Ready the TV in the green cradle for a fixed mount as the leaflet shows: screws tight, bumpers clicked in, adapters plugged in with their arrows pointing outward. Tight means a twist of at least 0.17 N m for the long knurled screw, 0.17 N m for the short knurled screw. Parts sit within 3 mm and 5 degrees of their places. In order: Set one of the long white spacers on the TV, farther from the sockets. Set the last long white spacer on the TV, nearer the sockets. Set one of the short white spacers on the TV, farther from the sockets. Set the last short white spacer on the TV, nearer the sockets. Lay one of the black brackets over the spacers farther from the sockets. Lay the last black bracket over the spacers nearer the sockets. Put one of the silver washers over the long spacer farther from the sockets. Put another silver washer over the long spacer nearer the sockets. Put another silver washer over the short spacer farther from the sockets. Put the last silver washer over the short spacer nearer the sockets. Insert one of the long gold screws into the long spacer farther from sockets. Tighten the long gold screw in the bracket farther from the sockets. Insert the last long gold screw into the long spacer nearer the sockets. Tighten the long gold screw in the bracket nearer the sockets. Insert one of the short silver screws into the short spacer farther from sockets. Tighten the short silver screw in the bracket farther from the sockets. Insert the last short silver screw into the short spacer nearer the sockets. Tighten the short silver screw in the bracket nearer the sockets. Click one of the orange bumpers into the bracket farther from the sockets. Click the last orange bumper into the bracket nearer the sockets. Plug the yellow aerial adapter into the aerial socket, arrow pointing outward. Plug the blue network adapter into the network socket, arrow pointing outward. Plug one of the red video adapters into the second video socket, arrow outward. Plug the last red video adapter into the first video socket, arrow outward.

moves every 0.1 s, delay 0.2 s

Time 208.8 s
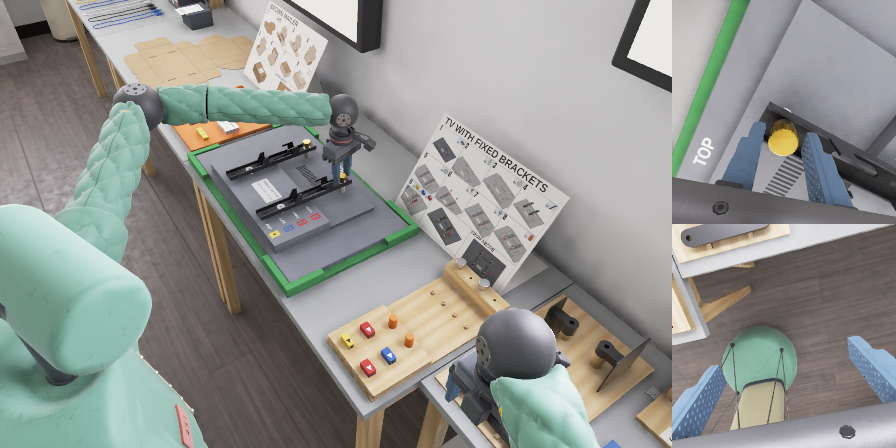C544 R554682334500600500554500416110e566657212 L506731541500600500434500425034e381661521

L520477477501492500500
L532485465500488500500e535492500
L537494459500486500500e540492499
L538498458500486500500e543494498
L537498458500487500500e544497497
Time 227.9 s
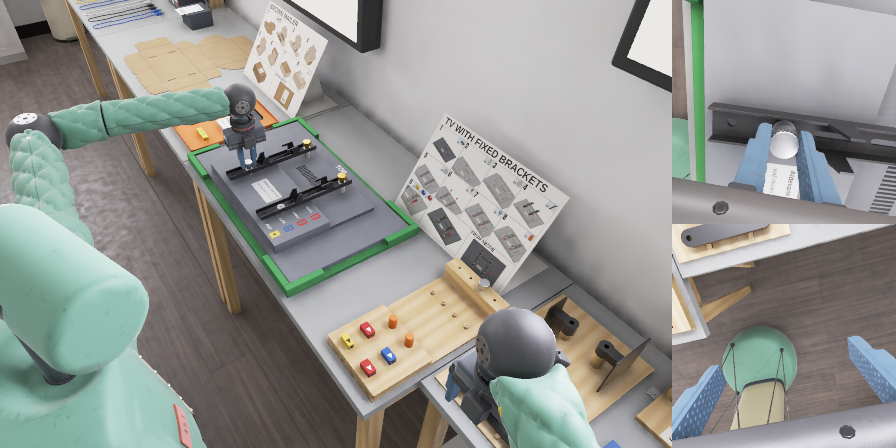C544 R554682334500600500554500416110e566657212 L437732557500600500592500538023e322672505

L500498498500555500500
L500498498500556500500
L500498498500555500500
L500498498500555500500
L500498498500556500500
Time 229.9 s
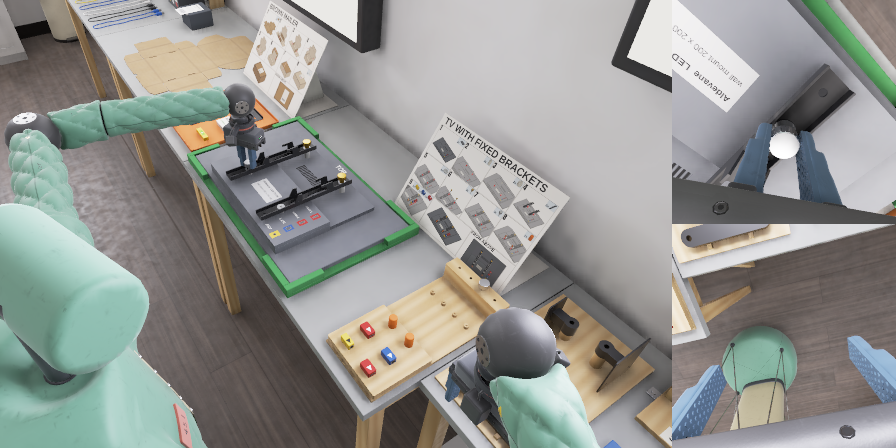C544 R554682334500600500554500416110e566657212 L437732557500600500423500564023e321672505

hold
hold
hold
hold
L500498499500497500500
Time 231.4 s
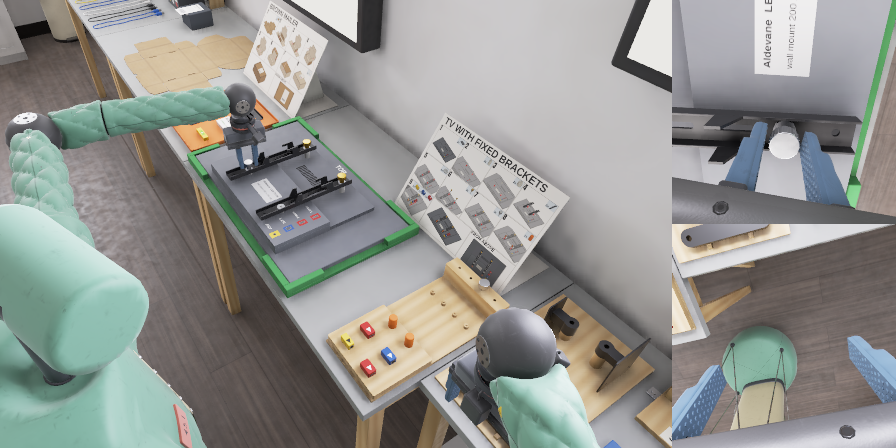C544 R554682334500600500554500416110e566657212 L437732557500600500412500452031e322672505

L500498499500445500500
L500498499500445500500
L500498499500446500500
L499498498500445500500
L499498498500446500500
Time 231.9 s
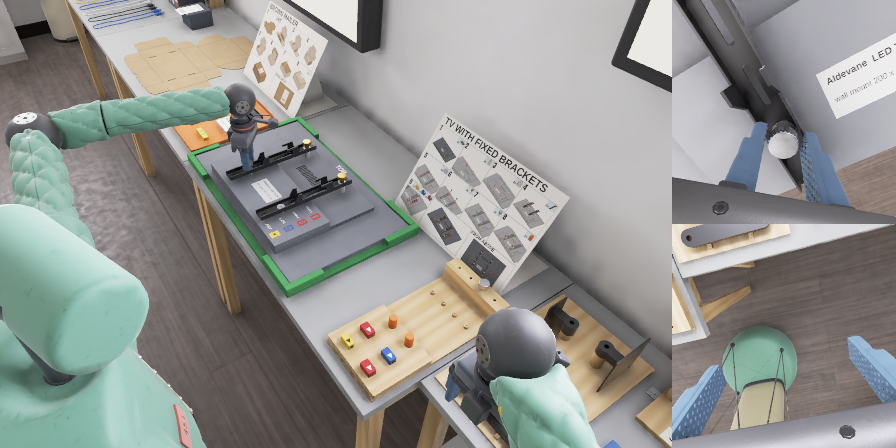C544 R554682334500600500554500416110e566657212 L437731557500600500495500400031e322672505

L500498499500446500500
L500498499500446500500
L500498499500445500500
L500498499500446500500
L500498498500446500500
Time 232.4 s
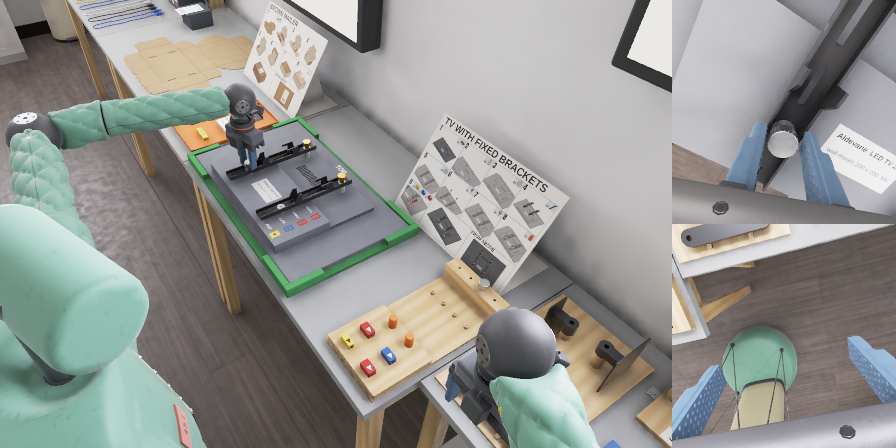C544 R554682334500600500554500416110e566657212 L437732557500600500589500453031e322672505

L499498498501445500500
L499498499501446500500
L500498499500446500500
L500498499500447500500
L500499499500445500500
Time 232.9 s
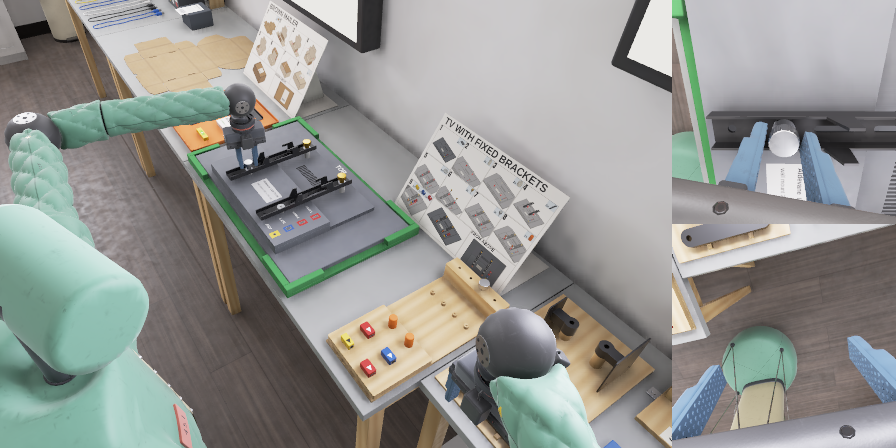C544 R554682334500600500554500416110e566657212 L437732557500600500591500542031e322672505

L499498498500445500500
L500498498500445500500
L500497499501449500500
L500498499501468500500
hold
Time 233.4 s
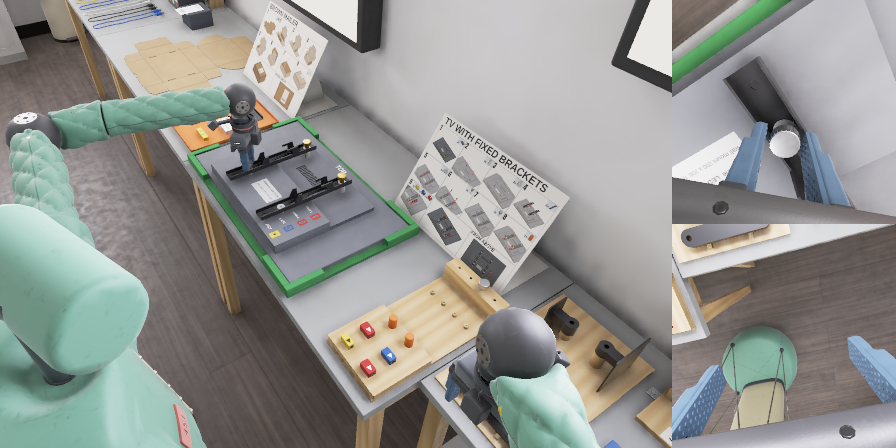C544 R554682334500600500554500416110e566657212 L437732557500600500511500599031e322672505

hold
L499498499500500500483
hold
hold
hold
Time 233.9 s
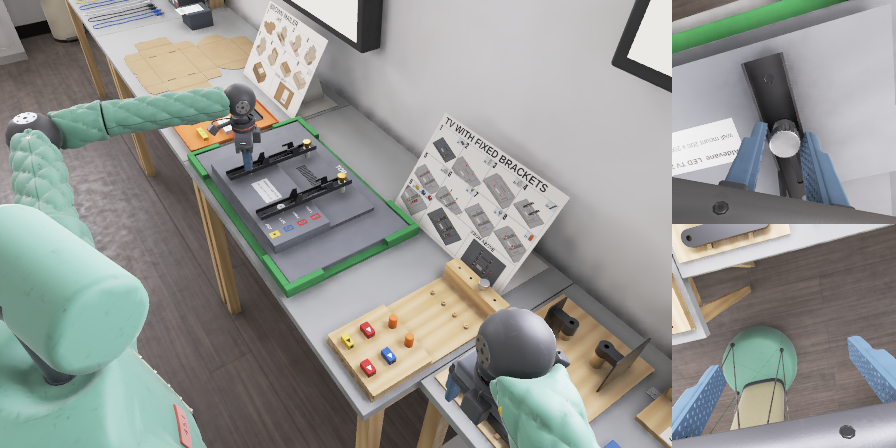C544 R554682334500600500554500416110e566657212 L437732557500600500492500600031e322672505

hold
hold
L500498498500523500500
L500498498500546500500
L500498498500553500500
L500498498500554500500
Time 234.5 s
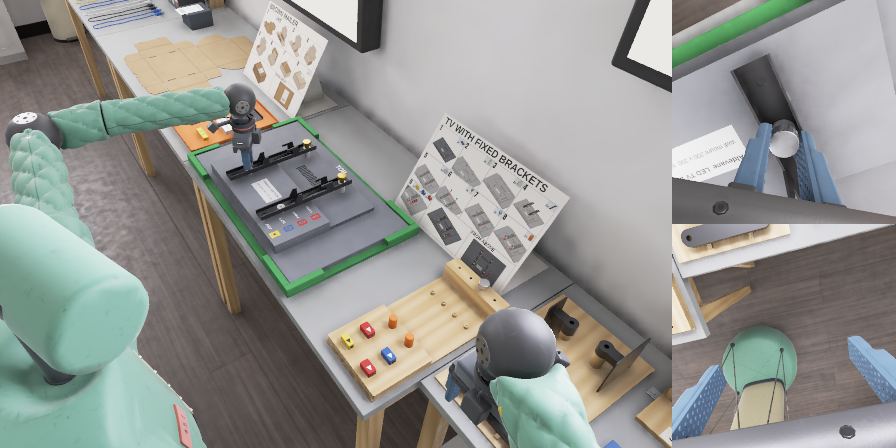C544 R554682334500600500554500416110e566657212 L437732557500600500526500597023e322672505

L500498498500556500500
L500498498500554500500
L500498498500554500500
L500498499500555500500
L500498499500555500500
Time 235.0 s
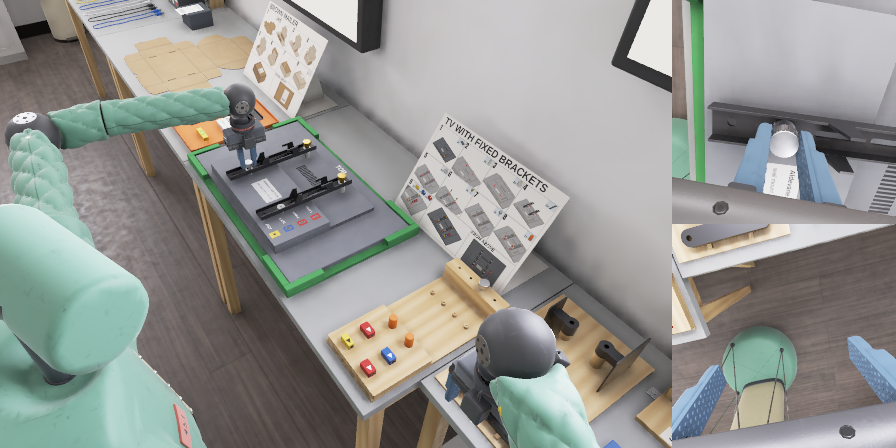C544 R554682334500600500554500416110e566657212 L437732557500600500596500529023e322672505

L500498499500554500500
L500498499500555500500
L500498499500555500500
L500498498500554500500
L500498498500554500500
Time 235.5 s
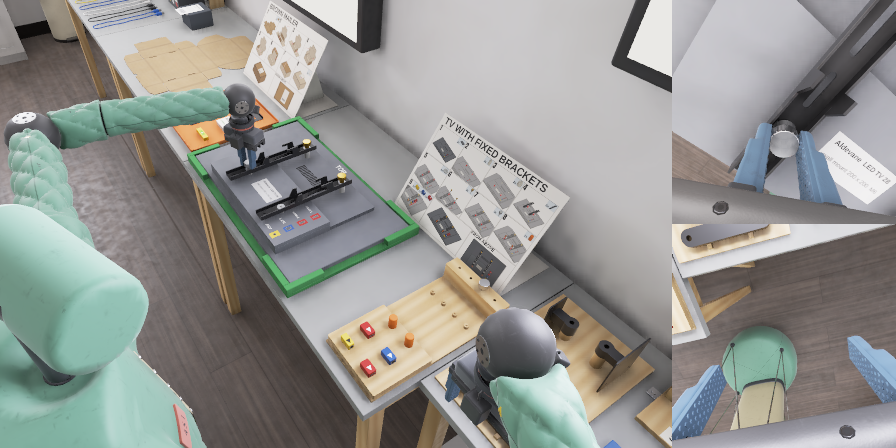C544 R554682334500600500554500416110e566657212 L437732557500600500580500440023e321672505

L501498498500555500500
L501498498500554500500
L501498498500555500500
L501498498500554500500
L501498498500555500500
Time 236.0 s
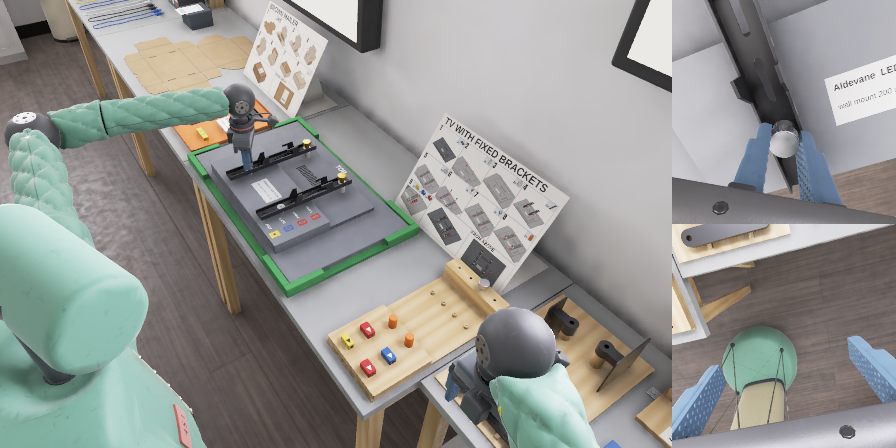C544 R554682334500600500554500416110e566657212 L437732557500600500491500400023e322672505

L501497498500555500500
L501497498500556500500
L500497498500555500500
L500497498500554500500
L500497498500555500500
